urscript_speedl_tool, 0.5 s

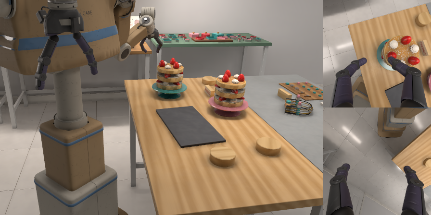R -205 222 678, 0 100 0, 61 0 79, 126, tips 0 -74 146, 0 74 147. L -45 400 1720, 7 89 44, 100 -4 -8, 50, tips 0 34 146, 0 -33 147. Base. Camera 1522, 1 40 92, 100 -3 0

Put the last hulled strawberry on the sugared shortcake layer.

speedl(in_tool([-0.001, -0.002, 0.001, 0.00, 0.00, 0.00]), a=5) # right
rq_move(0) # right
set_thumb([0.000, 0.000, 0.000]) # right
set_index([0.000, 0.000, 0.000]) # right
speedl(in_tool([-0.094, -0.192, -0.055, 0.13, 0.10, -0.32]), a=5) # left
rq_move(154) # left
set_thumb([0.000, 0.000, 0.000]) # left
set_index([0.000, 0.000, 0.000]) # left
set_base([0.000, 0.000, 0.000])
